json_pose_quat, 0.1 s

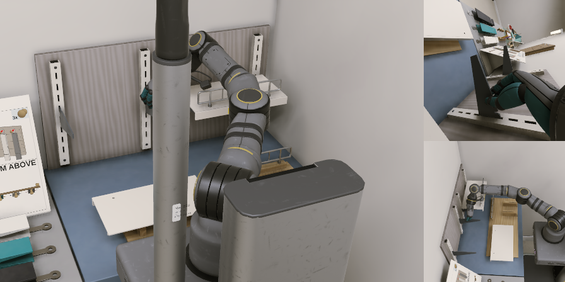R 632 -58 980, 40 8 -91, -12 99 4, 1, tips 14 33 105, 17 47 106, 3 46 106. Base. Camera -758 430 1775, 77 -37 -53, -41 -91 4
{"arm": {"position": [0.632, -0.058, 0.980], "rotation": [0.209, -0.056, 0.976, 0.031], "gripper": 0.001, "thumb": [0.014, 0.033, 0.105], "index": [0.017, 0.047, 0.106], "middle": [0.003, 0.046, 0.106]}, "base": [0.000, 0.000, 0.000]}

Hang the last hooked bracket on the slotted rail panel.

{"arm": {"position": [0.625, -0.060, 0.995], "gripper": 0.005, "thumb": [0.014, 0.031, 0.105], "index": [0.017, 0.050, 0.106], "middle": [0.003, 0.049, 0.106]}}
